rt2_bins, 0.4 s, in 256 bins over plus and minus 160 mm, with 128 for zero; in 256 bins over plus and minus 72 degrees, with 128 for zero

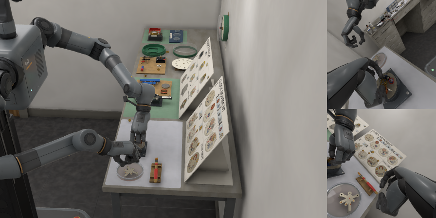R 520 -212 113, 30 9 -95, 91 29 31, 3, tips 17 32 107, 25 60 109, 6 44 74, -13 40 66. L 517 3 44, 0 1 -100, 11 99 1, 9, tips 17 -28 107, 26 -64 109, 6 -44 71, -13 -40 63. Base. Camera 684 -1330 1092, -3 84 -55, 100 5 1

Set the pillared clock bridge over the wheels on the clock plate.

0 128 128 128 128 128 128 246 128 128 128 128 128 128 128 128 128 128 128 128 127 128 148 128 128 128 230 128 128 128 128 128 128 128 128 129 128 128 131 128 128 128
